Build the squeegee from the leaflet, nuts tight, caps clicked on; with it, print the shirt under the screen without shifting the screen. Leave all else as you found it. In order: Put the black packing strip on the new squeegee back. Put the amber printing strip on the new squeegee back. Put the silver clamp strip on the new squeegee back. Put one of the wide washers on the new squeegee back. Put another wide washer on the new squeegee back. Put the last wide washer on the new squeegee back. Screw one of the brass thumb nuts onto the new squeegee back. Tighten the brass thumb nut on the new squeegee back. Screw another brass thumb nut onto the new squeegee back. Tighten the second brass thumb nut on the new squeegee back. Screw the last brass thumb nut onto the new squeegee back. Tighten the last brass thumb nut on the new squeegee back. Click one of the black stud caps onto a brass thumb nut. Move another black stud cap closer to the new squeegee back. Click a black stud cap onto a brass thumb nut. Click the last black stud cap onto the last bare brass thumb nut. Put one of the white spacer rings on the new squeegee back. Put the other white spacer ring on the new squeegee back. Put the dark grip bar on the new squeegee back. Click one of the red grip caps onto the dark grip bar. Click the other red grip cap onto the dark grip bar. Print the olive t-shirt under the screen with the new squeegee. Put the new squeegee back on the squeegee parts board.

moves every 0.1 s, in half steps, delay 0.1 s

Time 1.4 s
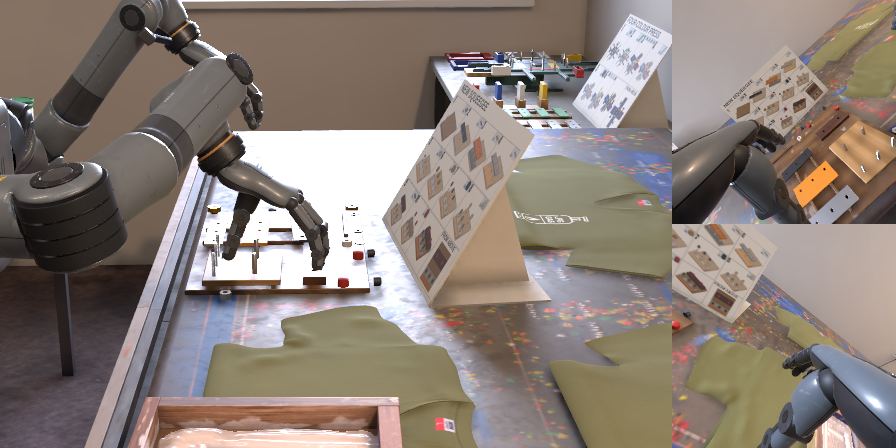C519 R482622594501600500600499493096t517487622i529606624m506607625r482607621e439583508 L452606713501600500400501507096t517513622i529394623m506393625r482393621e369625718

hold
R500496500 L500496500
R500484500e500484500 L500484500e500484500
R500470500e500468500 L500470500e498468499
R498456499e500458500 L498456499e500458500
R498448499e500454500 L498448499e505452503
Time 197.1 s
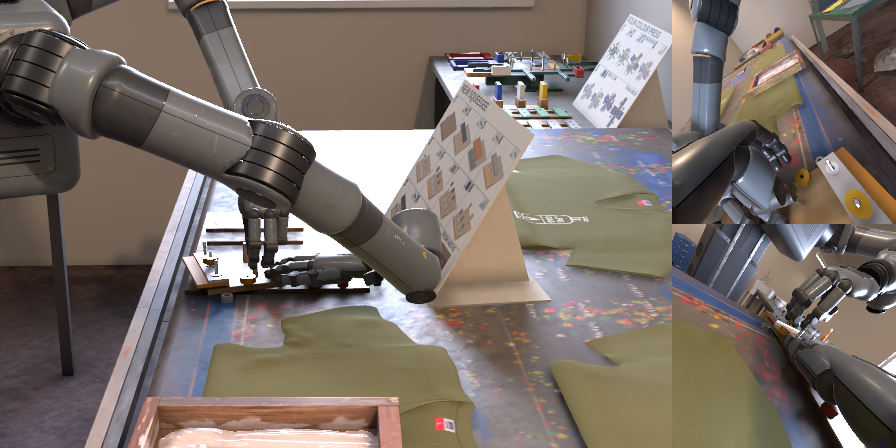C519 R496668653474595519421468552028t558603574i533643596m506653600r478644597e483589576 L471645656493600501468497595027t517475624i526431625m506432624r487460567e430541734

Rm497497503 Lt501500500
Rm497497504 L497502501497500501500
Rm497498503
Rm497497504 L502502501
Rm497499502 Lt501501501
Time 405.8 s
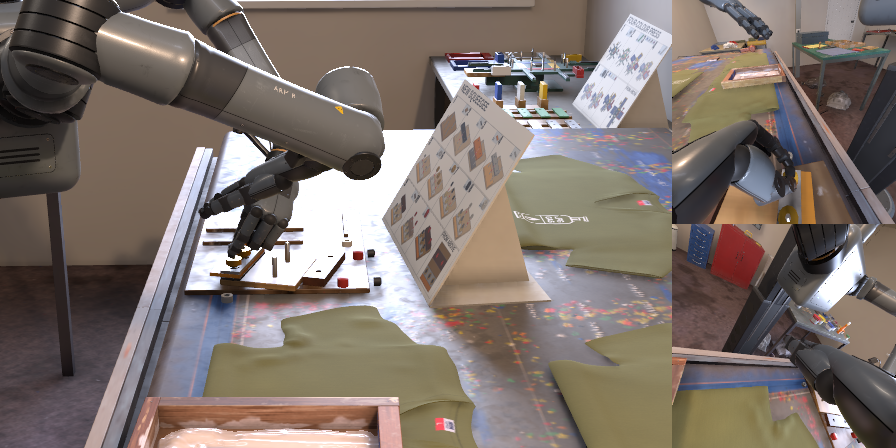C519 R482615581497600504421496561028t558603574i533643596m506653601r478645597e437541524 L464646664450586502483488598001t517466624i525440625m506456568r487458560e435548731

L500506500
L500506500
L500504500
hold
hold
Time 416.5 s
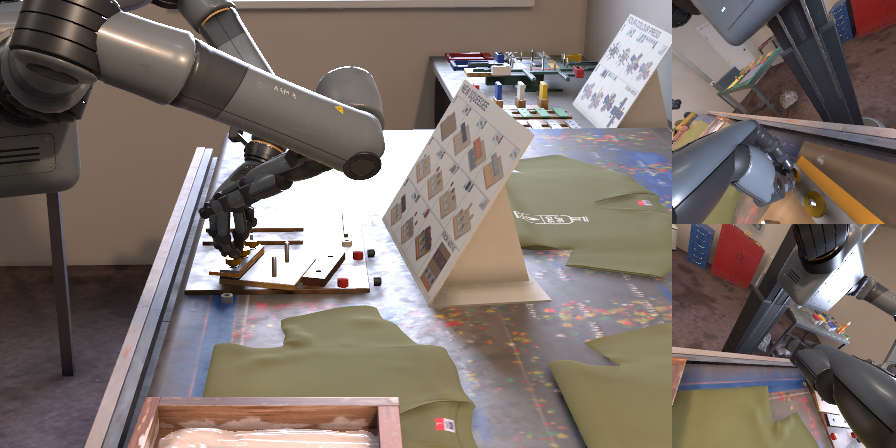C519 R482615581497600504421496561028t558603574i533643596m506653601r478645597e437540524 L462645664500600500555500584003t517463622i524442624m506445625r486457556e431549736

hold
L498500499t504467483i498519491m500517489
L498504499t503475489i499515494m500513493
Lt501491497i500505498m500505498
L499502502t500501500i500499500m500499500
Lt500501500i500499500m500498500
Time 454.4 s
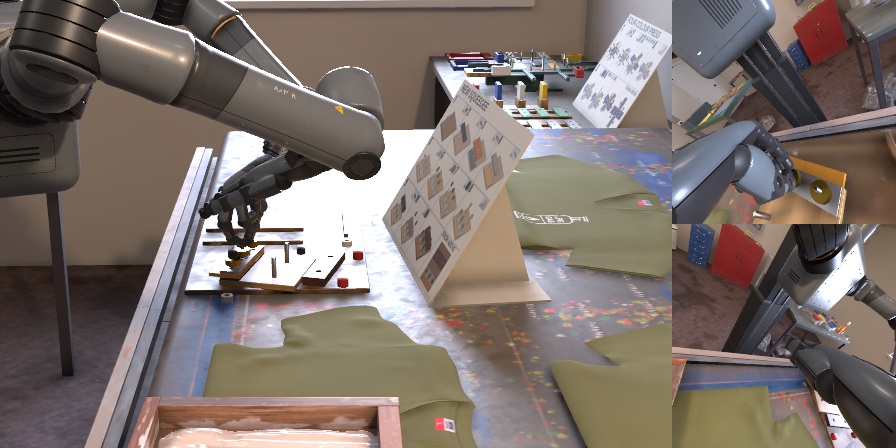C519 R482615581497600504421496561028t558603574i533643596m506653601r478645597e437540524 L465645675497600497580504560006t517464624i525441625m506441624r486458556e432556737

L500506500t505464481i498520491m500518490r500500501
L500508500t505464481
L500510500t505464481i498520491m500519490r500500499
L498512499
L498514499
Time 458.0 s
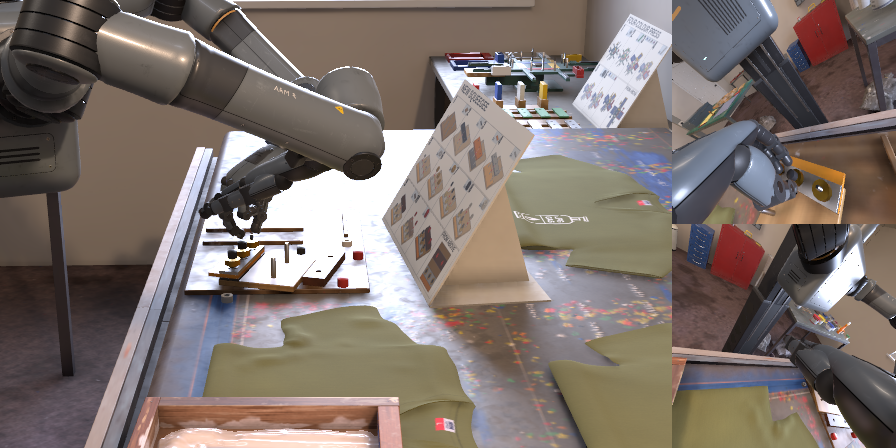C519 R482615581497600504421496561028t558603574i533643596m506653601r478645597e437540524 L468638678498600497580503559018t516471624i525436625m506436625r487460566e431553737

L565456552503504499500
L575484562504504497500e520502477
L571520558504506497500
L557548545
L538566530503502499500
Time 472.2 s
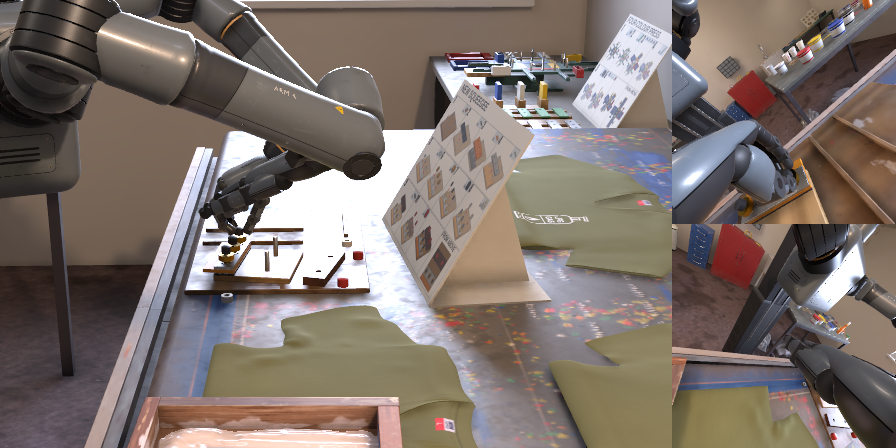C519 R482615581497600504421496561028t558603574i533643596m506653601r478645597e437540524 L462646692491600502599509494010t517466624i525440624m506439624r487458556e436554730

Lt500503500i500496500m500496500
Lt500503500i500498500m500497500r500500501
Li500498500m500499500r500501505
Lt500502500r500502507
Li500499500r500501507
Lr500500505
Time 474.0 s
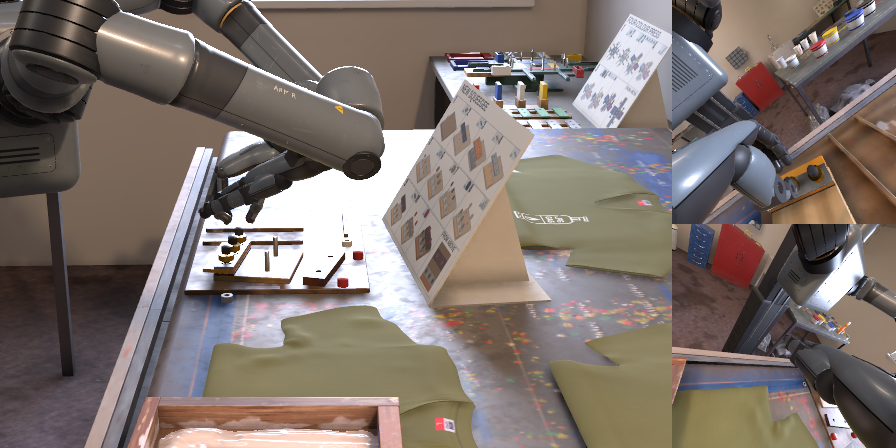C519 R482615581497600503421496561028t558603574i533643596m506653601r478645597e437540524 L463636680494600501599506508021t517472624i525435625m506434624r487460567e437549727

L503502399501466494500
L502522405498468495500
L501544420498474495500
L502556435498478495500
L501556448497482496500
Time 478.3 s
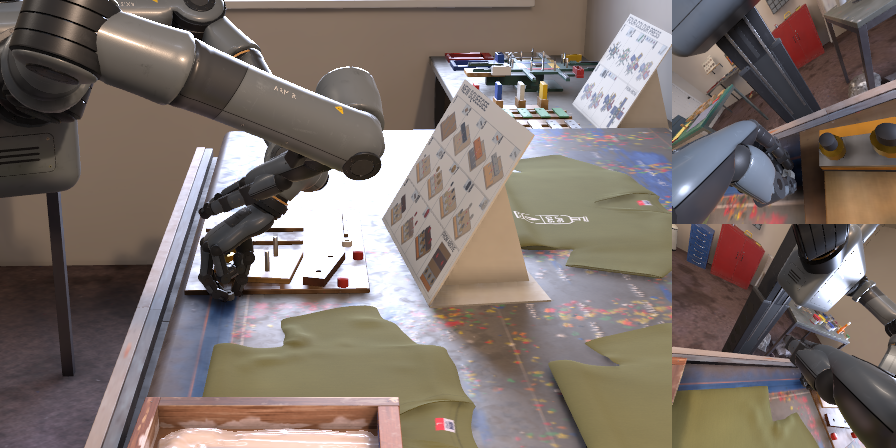C519 R482615581497600504421495561028t558603574i533643596m506653601r478645597e437540524 L461656650500600500590500544008t517467624i525442625m506442625r487459558e443562718

L530438542500504500500r500499499e490456518
L539446558499504502500
L546462566499506502500
L543482563500506500500
L535496552
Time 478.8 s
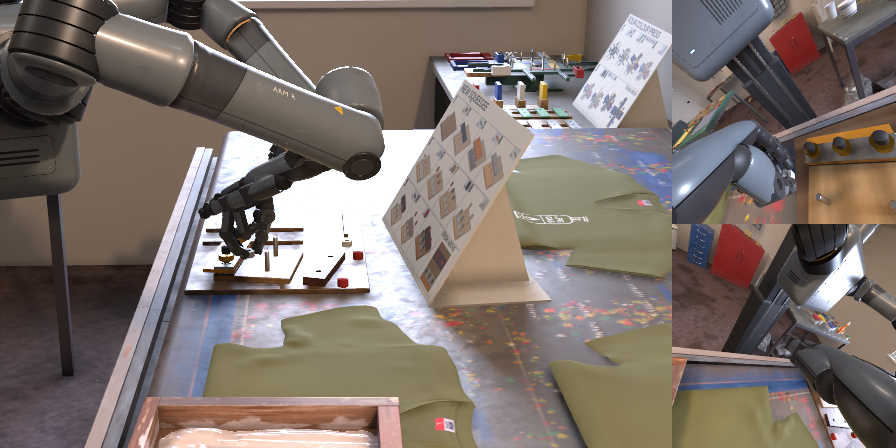C519 R482615581497600504421496561028t558603574i533643596m506653601r478645597e437541524 L471643663500600499592500540008t517467624i525442625m506442625r487458557e440556723

L523502533502502501500
L510502515
L503502504
hold
hold
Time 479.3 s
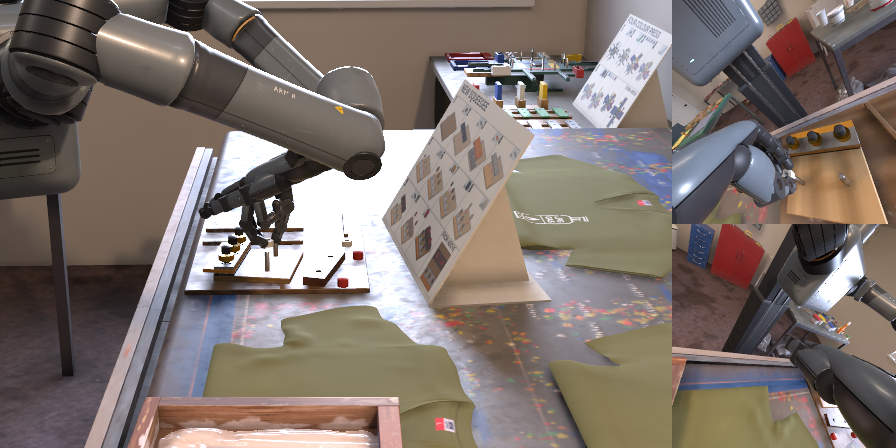C519 R482615581497600504421496561028t558603574i533643596m506653601r478645597e437541524 L475643670500600500592500539008t517467624i525442625m506442625r487458557e440557723

hold
hold
L500500500
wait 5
L500502500
hold
hold
hold
L499502502
L497506501497500501500
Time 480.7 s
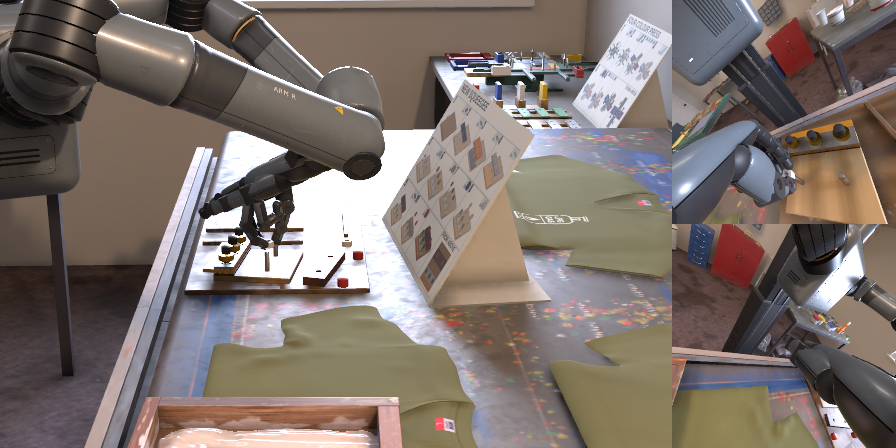C519 R482615581497600504421496561028t558603574i533643596m506653601r478645597e437541524 L475643670500600500592500539008t517467624i525442625m506442625r487458557e440557723

L497508501496500503500
L499506502
hold
hold
hold
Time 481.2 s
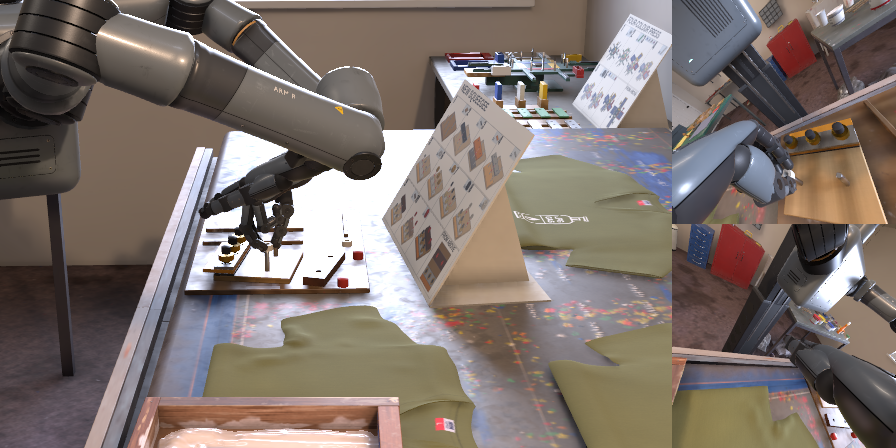C519 R482615581497600504421496561028t558603574i533643596m506653601r478645597e437541524 L475645670499600498592502539008t517467624i525442625m506442625r487458557e440558723

hold
hold
Lt502489497m500506497r500499500
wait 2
L498502499
hold
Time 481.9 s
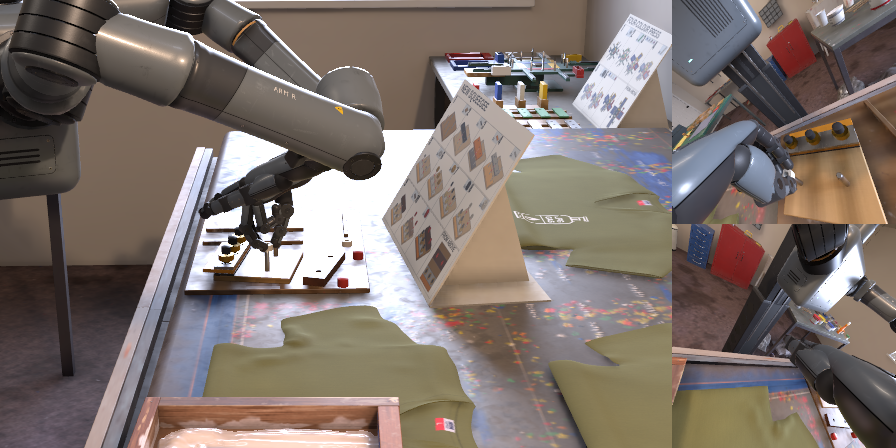C519 R482615581497600504421496561028t558603574i533643596m506653601r478645597e437541524 L475645670499600498592502539008t517467624i525442625m506442624r486457557e440558723

L497504501499500502500
L499506502
L500506500
hold
hold
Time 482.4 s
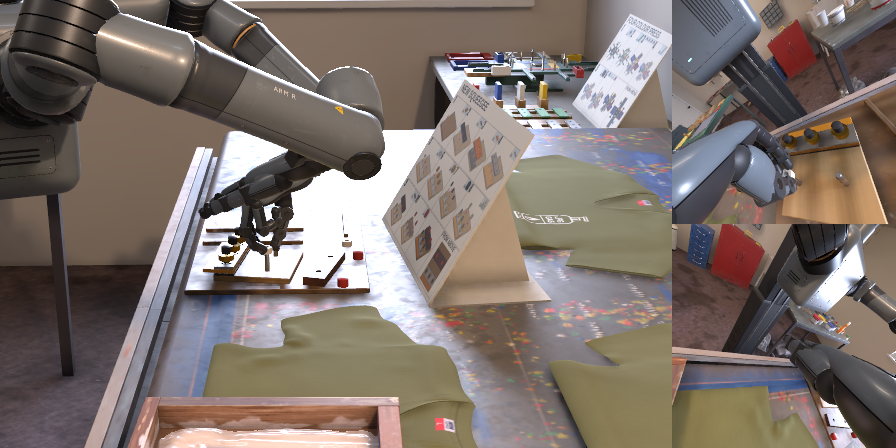C519 R482615581497600504421496561028t558603574i533643596m506653601r478645597e437541524 L475646670498600498592503539008t517467624i525442625m506442624r486457557e440559723

hold
L498506499
L500512500
L499520502
L500526500
L498528499
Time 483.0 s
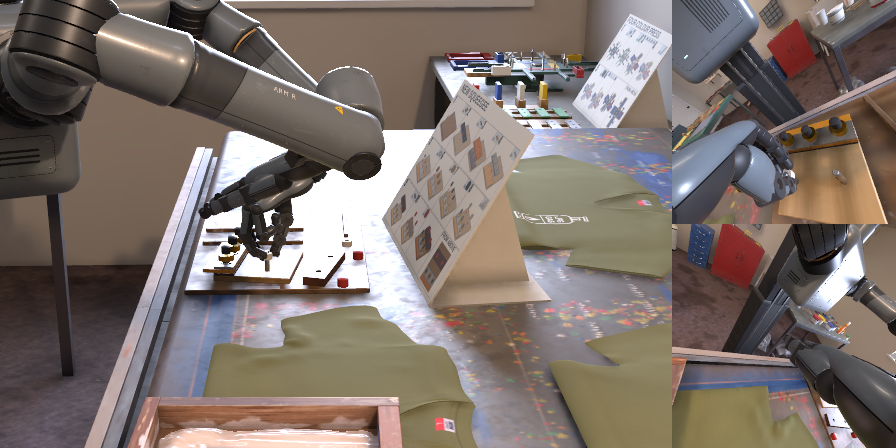C519 R482615581497600504421496561028t558603574i533643596m506653601r478645597e437541524 L474650670498600498592503539008t517467624i525442624m506442624r486457557e441562722

L498524499t500492498i500504499m500504499
L500514500t500497499i500501499m500501499
L500508500t500501500i500499500m500499500
Lt500501500i500499500m500499500
Lt500502500i500498500m500498500
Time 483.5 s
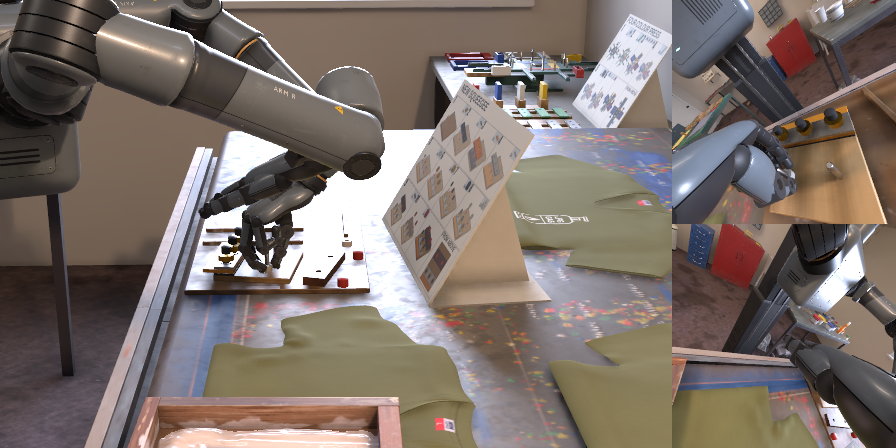C519 R482615581497600504421496561028t558603574i533643596m506653601r478645597e437541524 L474653670498600498592503539011t517468624i525440625m506441624r486457557e441564722

Lt500503500i500498500m500498500
Lt500506500i501494500m500494500r500501501
Li500495500r500501505
L499500502t499506500r500503507
L499496502t499505500i500499500r500502507
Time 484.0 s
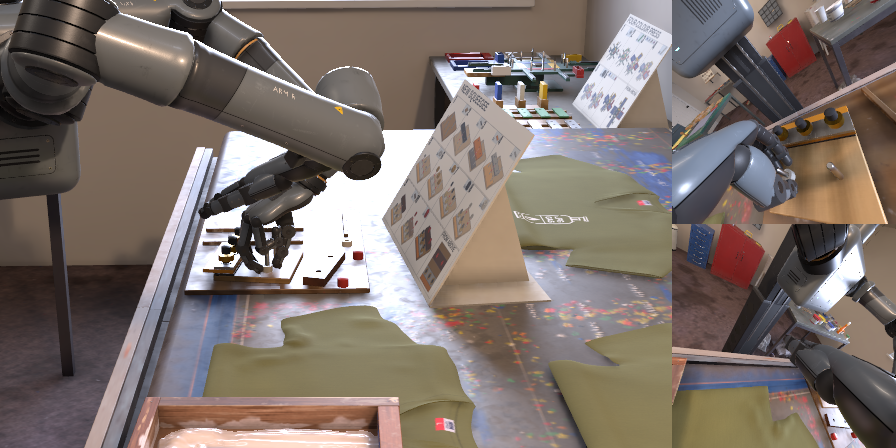C519 R482615581497600504421496561028t558603574i533643596m506653601r478645597e437541524 L474654670498600498592503539021t517472623i525435625m506435625r487459561e441564722

L502484501r500501505
L502468501t500499500
L507452508500496500500r500500502
L514438517500490500500t500497500
L530430533500478500500
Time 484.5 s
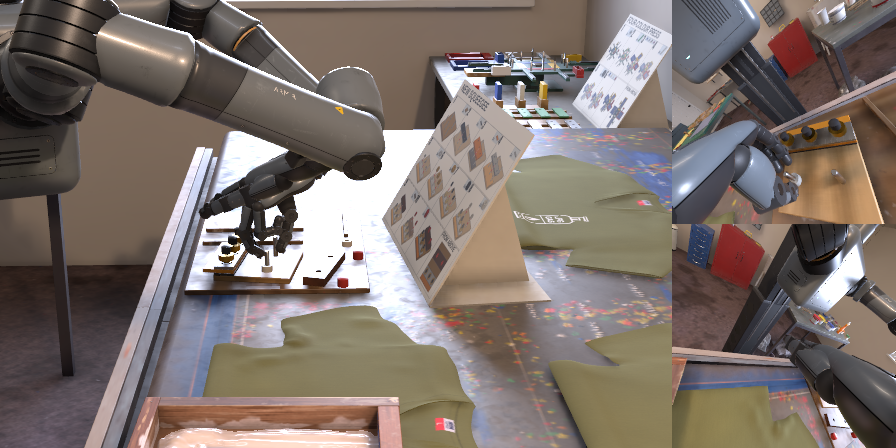C519 R482615581497600504421495561028t558603574i533643596m506653601r478645597e437541524 L476644671498600498591502542022t517473623i525434625m506435625r487460567e440558725

L548432549502466501500
L563452567502454501500e487482520
L574474577503448499500e491500516
L579494585503444499500
L577508584503444499500
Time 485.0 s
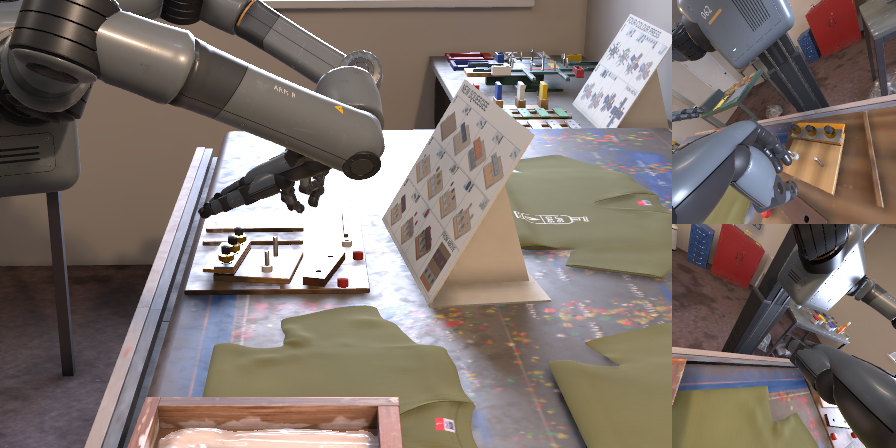C519 R482615581497600504421496561028t558603574i533643596m506653601r478645597e437540524 L493633689499600499566502575021t517472623i525434625m506435625r487460567e437557730

L569528574503450499500
L557548559502458496500
L542562544502468496500
L529562530501478498500
L518548517501488498500
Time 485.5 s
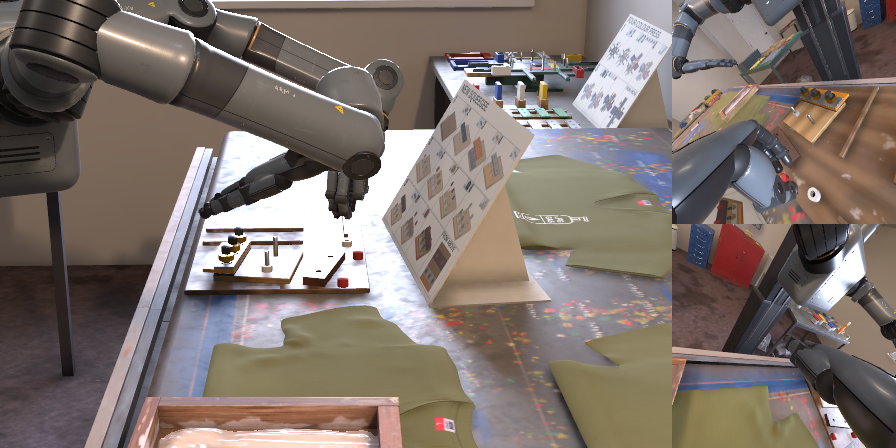C519 R482615581497600503421496561028t558603574i533643596m506653601r478645597e437540524 L508644704499600499535501594021t517472623i525434625m506435625r487460567e438572726

L510528508503494499500
L504510502
hold
hold
hold
hold
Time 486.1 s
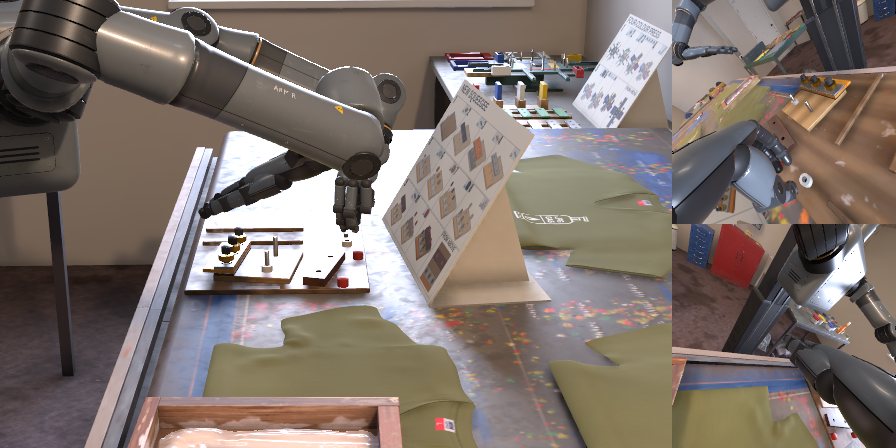C519 R482615581497600504421496561028t558603574i533643596m506653601r478645597e437540524 L509648705500600500532500595021t517472623i525434625m506435625r487460567e439575724

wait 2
L496506503
L494514506
L490524510
L487530511
L491528509
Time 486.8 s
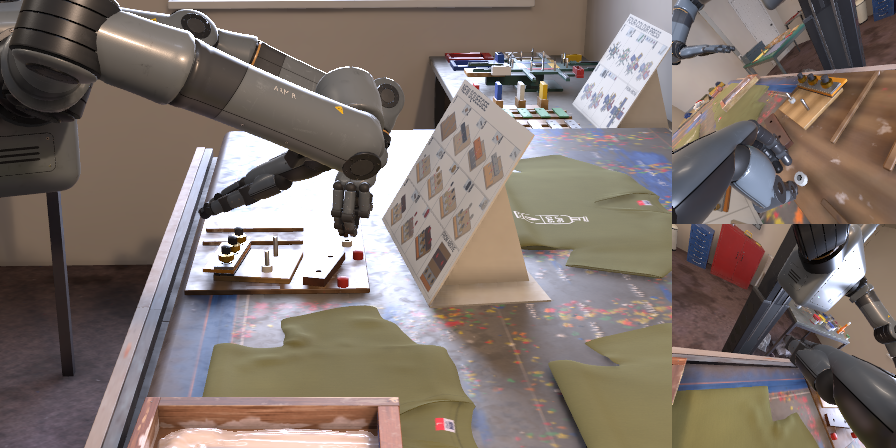C519 R482615581497600504421496561028t558603574i533643596m506653601r478645597e437540524 L508652706500600500532500595021t517472623i525434625m506435625r487460567e438577725

L495522504
L500514500
L500510500t500498500i500502500m500503500
Lt500496500i500505500m500505500
Lm500505500
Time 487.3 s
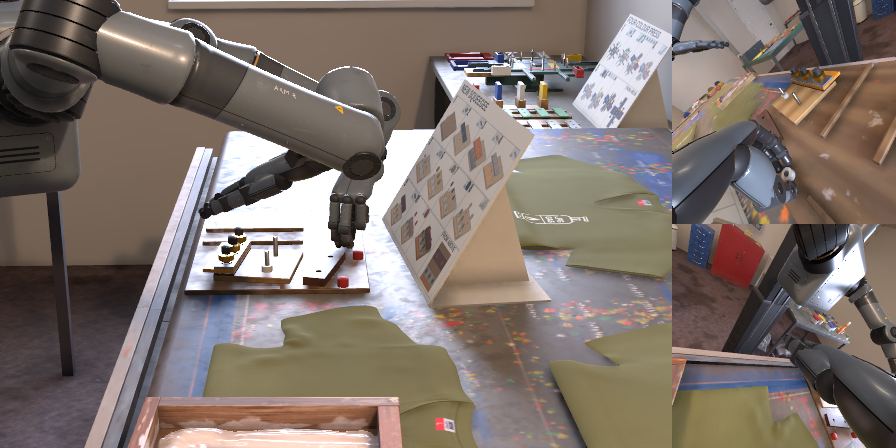C519 R482615581497600504421496561028t558603574i533643596m506653601r478645597e437540524 L507656707500600500532500595019t517471623i525435625m506436625r487460567e438580724

Lt500496500i500505500m500505500
Lt500496500i500505500m500505500
Lt500496500i500505500m500505500
Lt500501500m500501500
Lt501495499i500502499m500502499
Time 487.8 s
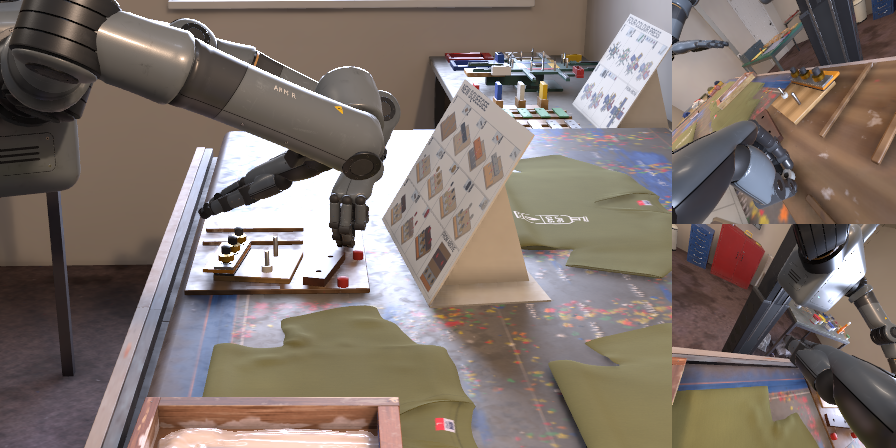C519 R482615581497600504421496561028t558603574i533643596m506653601r478645597e437540524 L507656707500600500532500595010t517469624i524442625m506442625r487460567e438580724

Lt501491497i500503498m500503498r500500497
Lt501487496i500504498m500504497
Lt501488497m500504498r500500497
Li500505498m500505498r500500497
Lr500500497
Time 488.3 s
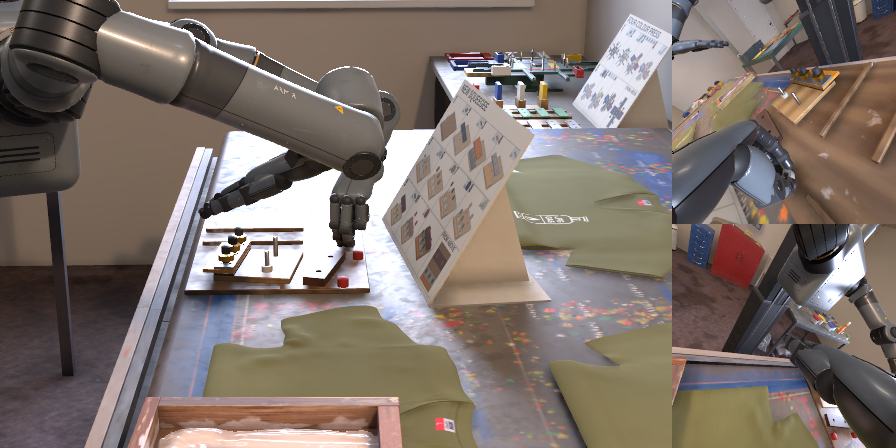C519 R482615581497600504421496561028t558603574i533643596m506653601r478645597e437540524 L507656707500600500532500595009t517467623i525441624m506442624r487460563e438580724

Lr500500497
hold
Lr500500497
L500500500
L498496499
L494482494498498499500r500499499
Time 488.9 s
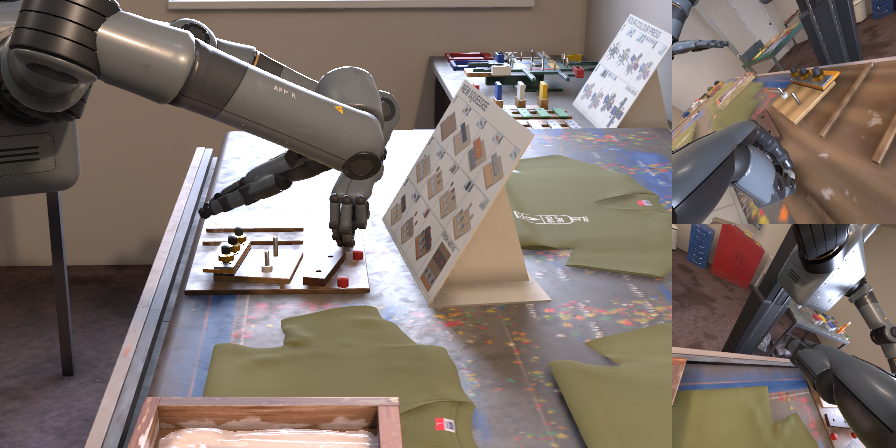C519 R482615581497600504421496561028t558603574i533643596m506653601r478645597e437540524 L507656707500600500532500595008t517467623i525442624m506443624r487460558e438579724

L486468492500494500500
L469456481500488500500
L451448468500482500500r500499499
L437450456500478500500e441436575
Re499498502 L426460448498474499500e435448567
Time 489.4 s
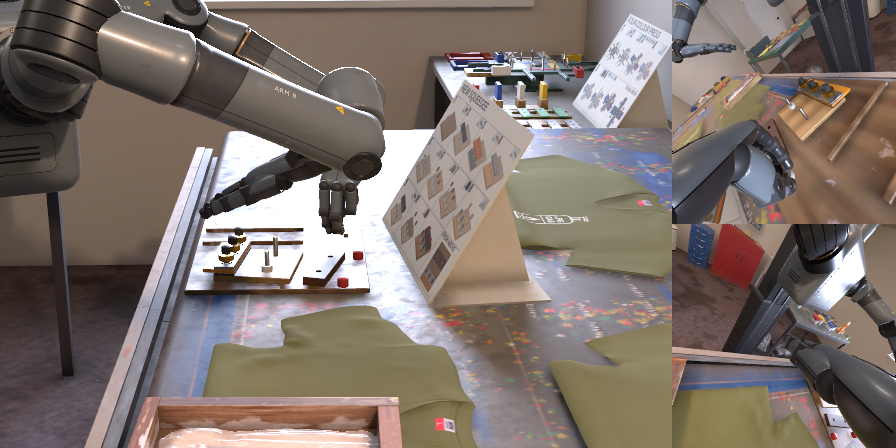C519 R482615581497600504421495561028t558603574i533643596m506653601r478645597e437540524 L499646702500600501522499597008t517467623i525441624m506443625r487458557e428563741

L423478446497472501500
L424490447497472501500
L437500456499478502500
L449506465499482502500
L469506478497488501500
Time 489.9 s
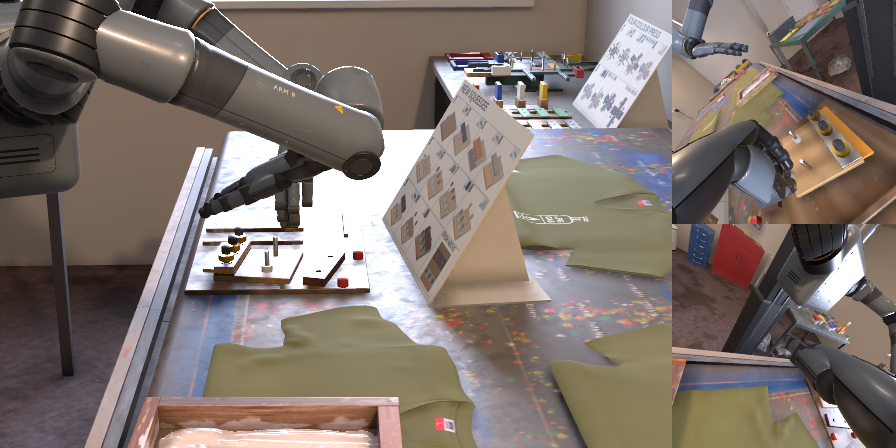C519 R482615581497600504421496561028t558603574i533643596m506653601r478645597e437540524 L480642689500600501500499600008t517467623i525441624m506443625r487458557e416555751

L485504490
L495502497500498500500
L498500499500500500500
L500500500
hold
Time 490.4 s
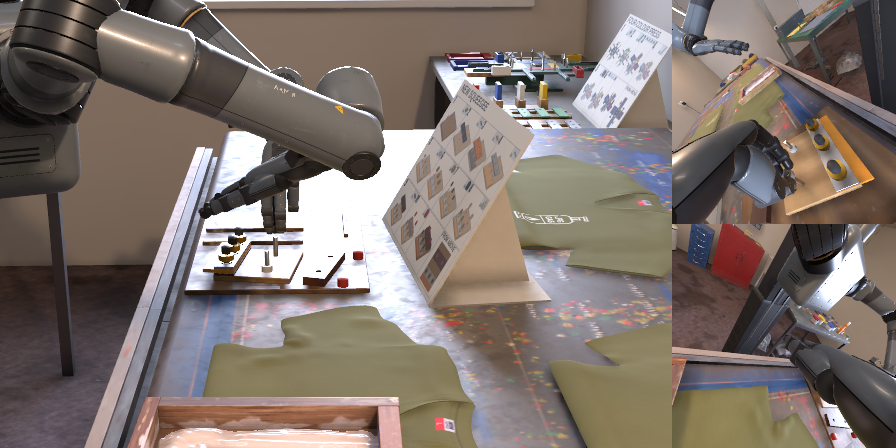C519 R482615581497600504421496561028t558603574i533643596m506653601r478645597e437540524 L477643687500600500496500600008t517467623i525441624m506443625r487458557e414555752

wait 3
L500502500501500498500
L500506500
L500508500500500496500
L498508499
hold
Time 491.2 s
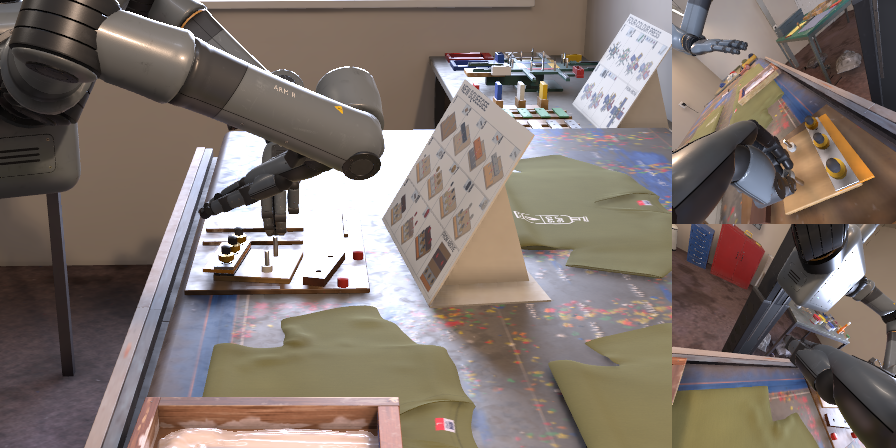C519 R482615581497600504421496561028t558603574i533643596m506653601r478645597e437540524 L477644687502600500496500600008t517467623i525441624m506443625r487458557e414556752

hold
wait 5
L502502501
L502504501
L500506500
L498506499
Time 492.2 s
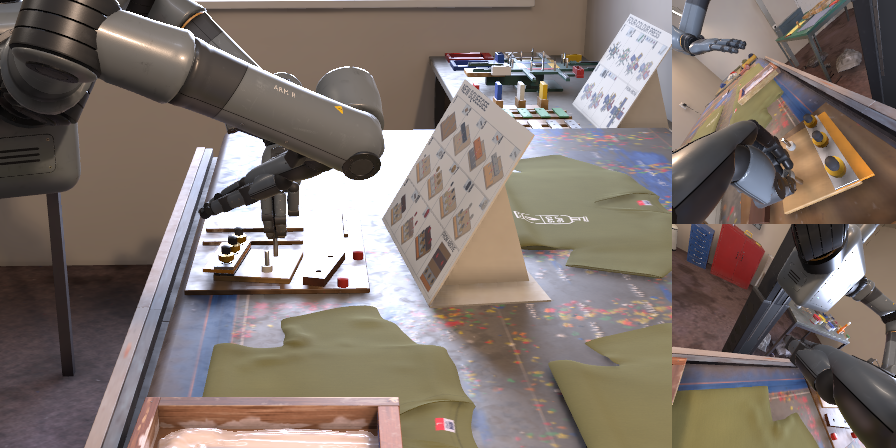C519 R482615581497600504421496561028t558603574i533643596m506653601r478645597e437540524 L477645687502600500496500600008t517467623i525441624m506443625r487458557e414556752

hold
L500502500
L500502500
hold
hold
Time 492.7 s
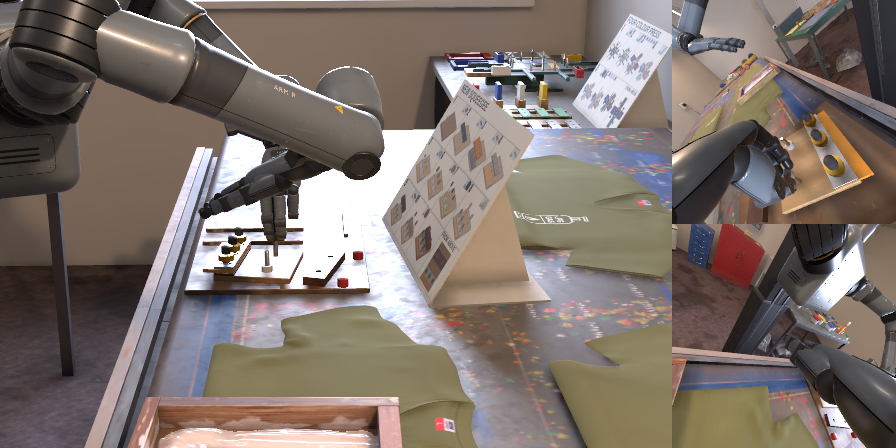C519 R482615581497600504421496561028t558603574i533643596m506653601r478645597e437540524 L477646687502600500496500600008t517467623i525441624m506443625r487458557e414557752

hold
L500504500
L500512500
L500520500
L500526500
L500526500
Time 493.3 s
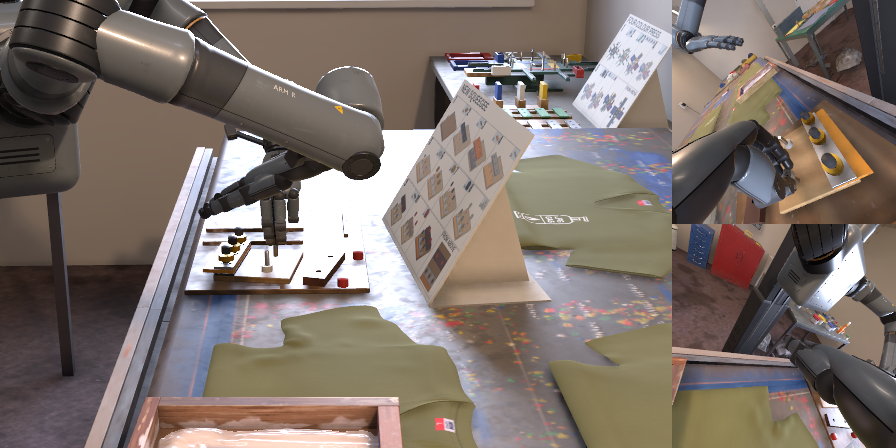C519 R482615581497600504421496561028t558603574i533643596m506653601r478645597e437540524 L477649687502600500496500600008t517467623i525441624m506443625r487458557e415559752

L500524500t500492497i500503499m500504498r500499500
L500516500t500497500i500501500m500501500
L500508500t500501500i500499500m500499500r500501500
Lt500501500i500499500m500499500r500501500
Lt500502500i500498500m500498500
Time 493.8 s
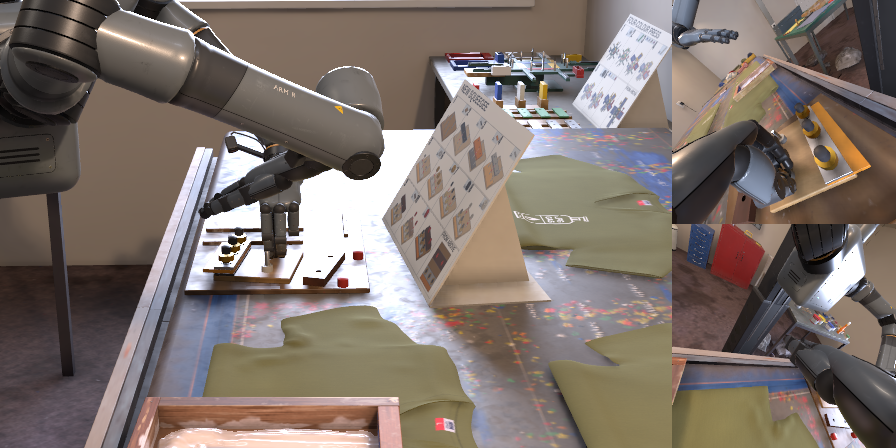C519 R482615581497600504421496561028t558603574i533643596m506653601r478645597e437540524 L477653686502600500496500600010t517468624i525440624m506441625r487458557e416561751

Lt500503500i500498500m500498500
Lt500505500i500495500m500495500
Lt500506500m500496500
Lt500506500i500495500m500498500
L499498502
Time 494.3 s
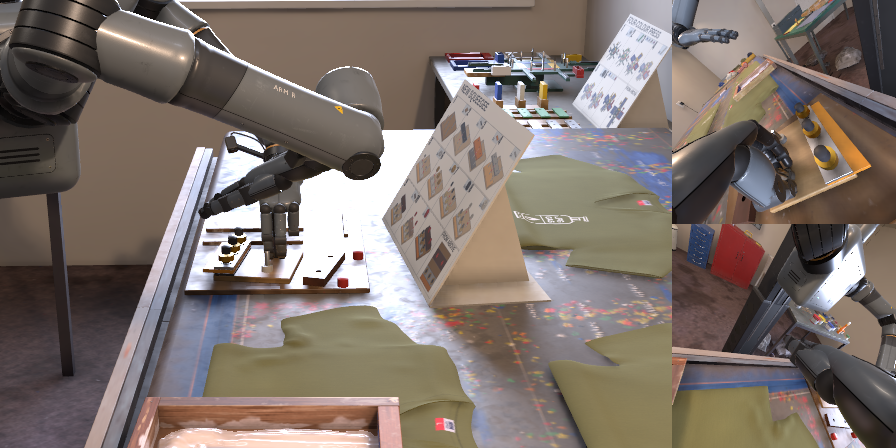C519 R482615581497600504421496561028t558603574i533643596m506653601r478645597e437540524 L477654686502600500496500600019t517472623i525436624m506437625r487458557e416561751

L499486502t500503500
L500474500m500497500r500500502
L503466499500510500500t500506500i501494500m500491499r500501505
L504464497500526500500t500508500i501490500m500487499r500501505
L509470496500550500500m500490500r500501506
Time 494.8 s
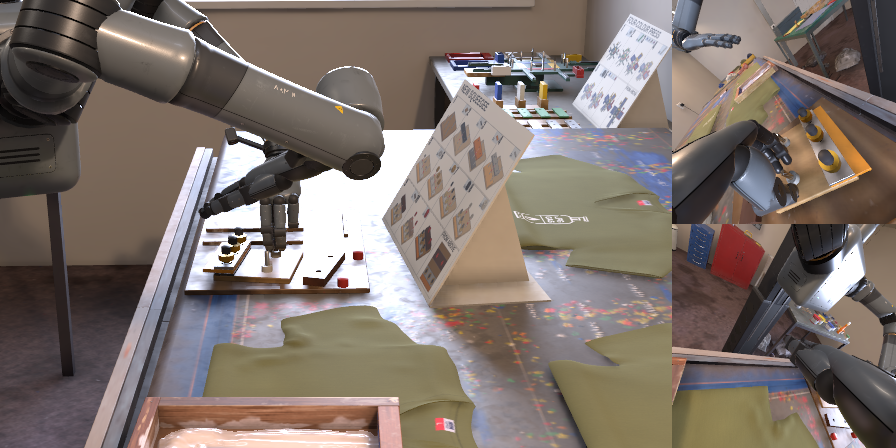C519 R482615581497600503421496561028t558603574i533643596m506653601r478645597e437540524 L477648687503600500501500600030t517478623i526430624m506431624r487459560e416558751

L514480496502576501500r500500505
L516486495504592502500r500500504e571502441
L519488495502600501500e576502428
L517488494502604501500
L516488495504604500500
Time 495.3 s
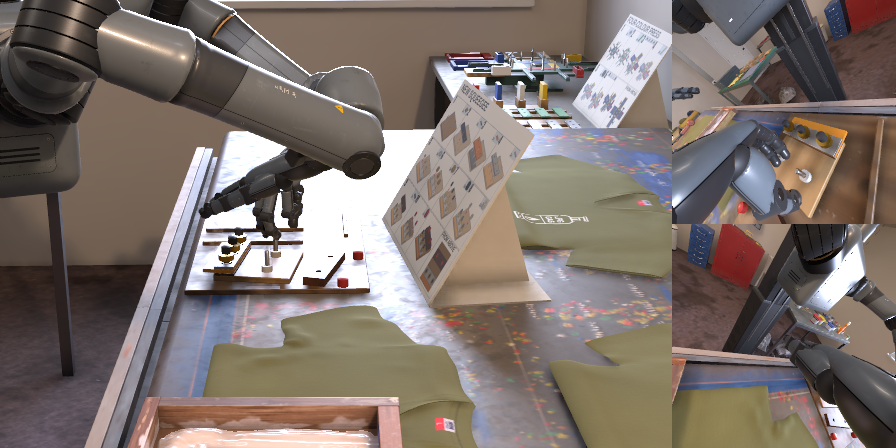C519 R482615581497600503421496561028t558603574i533643596m506653601r478645597e437540524 L481643686503600499570499571043t517483623i526423624m506424625r487460566e433559735

L516490495504602500500
L516492495504604502500
L516496495504604502500
L516498495503604499500
L516498495503604499500
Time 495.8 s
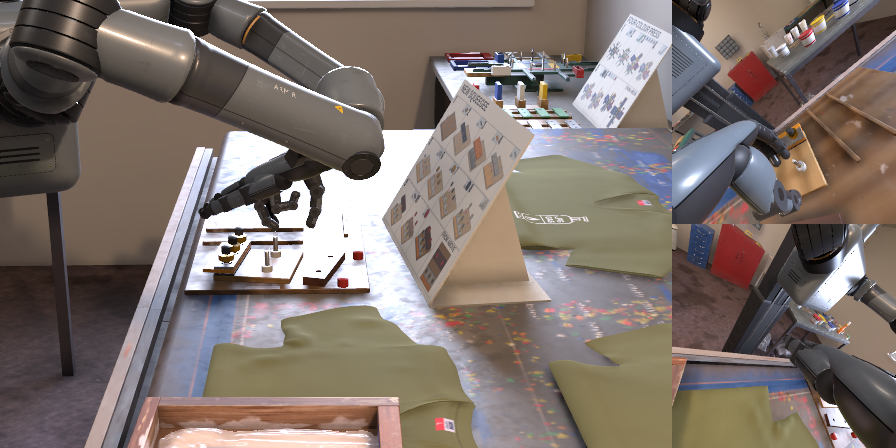C519 R482615581497600503421496561028t558603574i533643596m506653601r478645597e437540524 L485641684502600499599498484043t517483623i526423624m506424625r487460566e443557716

L515498497503604499500e514464453
L515500497502604501500e507456463
L515500497502604501500
L515500497503604499500
L515500497503604499500
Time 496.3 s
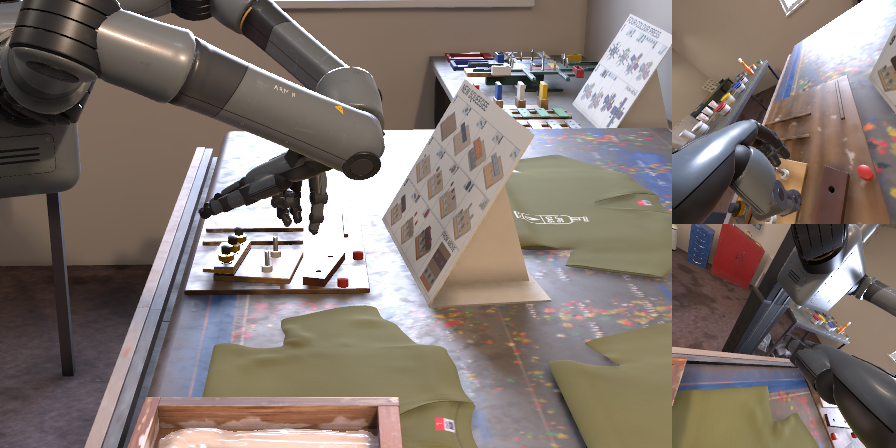C519 R482615581497600504421496561028t558603574i533643596m506653601r478645597e437540524 L489641683501600499543499410043t517483623i526423624m506424625r487460566e444546709

L515500497502604501500
L516500495500602500500
L517504498500602500500
L515508497500602500500
L515512497500602500500
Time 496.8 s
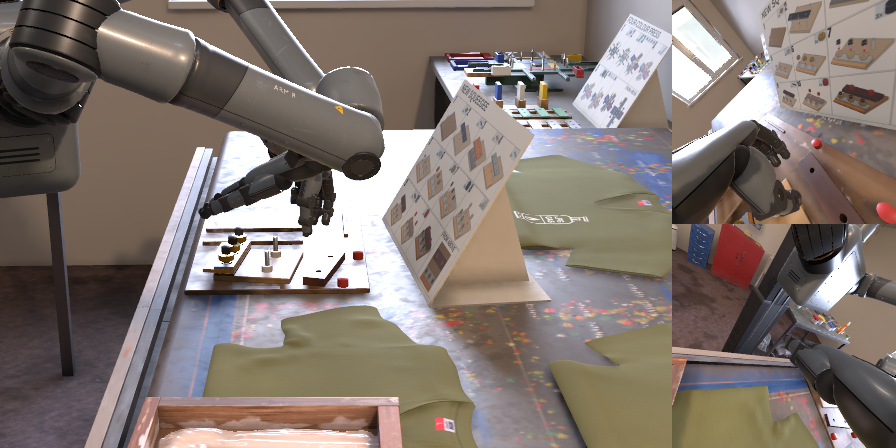C519 R482615581497600504421495561028t558603574i533643596m506653601r478645597e437540524 L494642682500600500450500413043t517483623i526423624m506424625r487460566e440536714

L515512497500600500500e475478537
L515512497499602502500e474482538
L517512498499602502500e474488538
L514512499497594501500e479492530
L512510500497580501500e490492510
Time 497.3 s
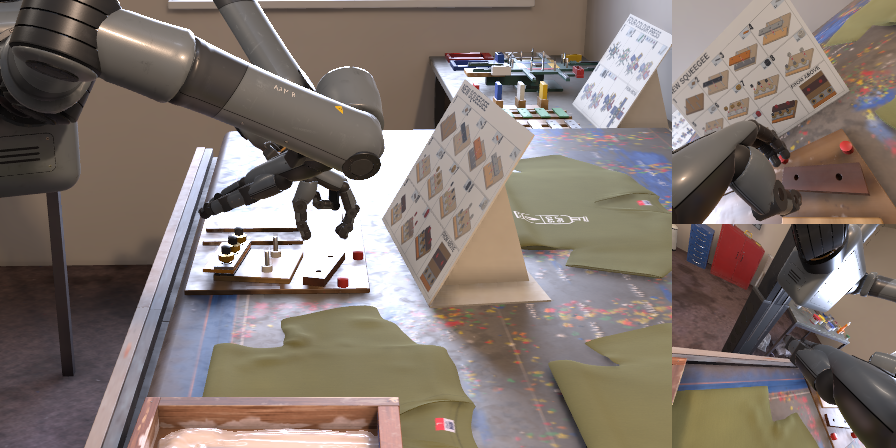C519 R482615581497600504421495561028t558603574i533643596m506653601r478645597e437540524 L498645681499600501401500490043t517483623i526423624m506424625r487460566e434532723

L512506500498556499500e498494499
L509502500498530499500e501498498
L504500500498510499500
L502500501498502499500
hold
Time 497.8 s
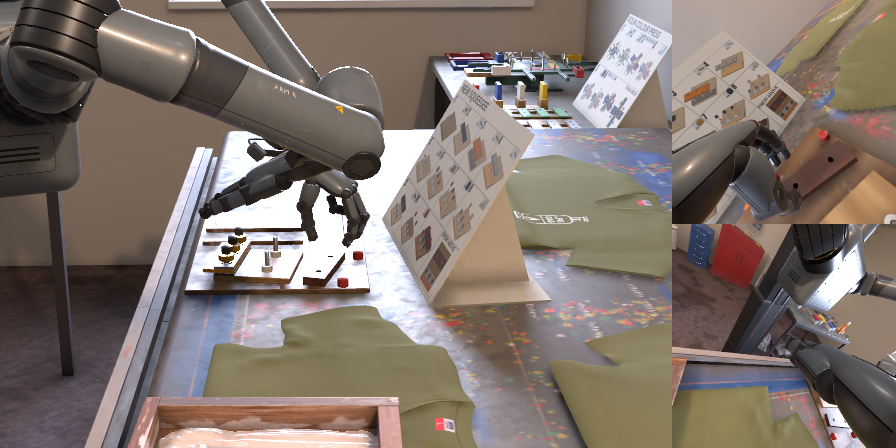C519 R482615581497600504421496561028t558603574i533643596m506653601r478645597e437540524 L500646680500600501403500526043t517483623i526423624m506424625r487460566e434531723

hold
hold
hold
hold
L497506494
L495516488
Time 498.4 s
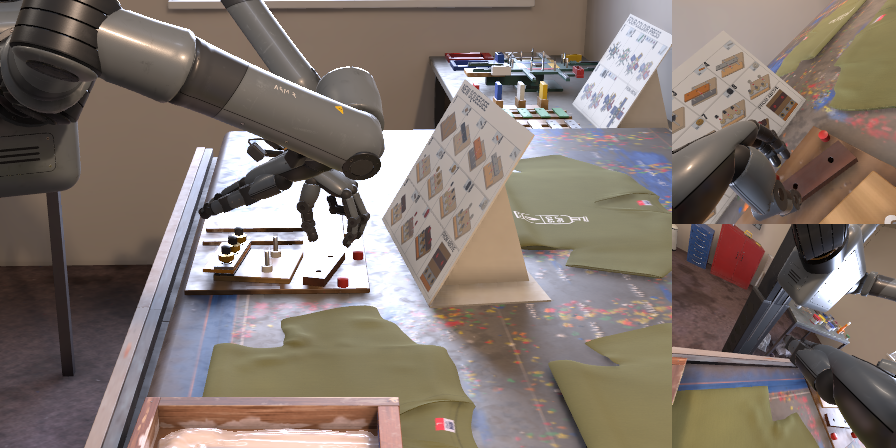C519 R482615581497600504421496561028t558603574i533643596m506653601r478645597e437540524 L500647680500600500403500526043t517483623i526423624m506424625r487460566e434532723

L492528477500498500500
L493534471
L494534478500498500500
L497526489
L497518496
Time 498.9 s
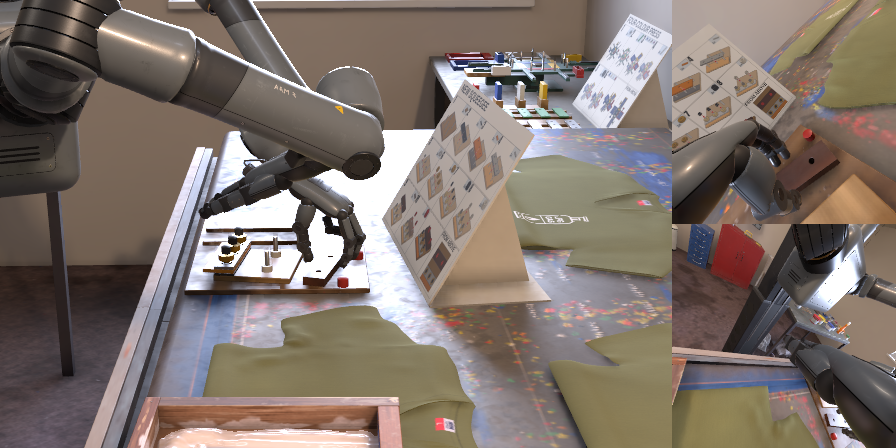C519 R482615581497600504421496561028t558603574i533643596m506653601r478645597e437540524 L498655675500600500403500524043t517483623i526423624m506424625r487460566e436540725

L500512500t500497500i500502500m500503500
L500506500t500495500i500504500m500505500
Li500504500m500505500
Lt500496500i500504500m500505500
Lt500497500i500504500m500505500
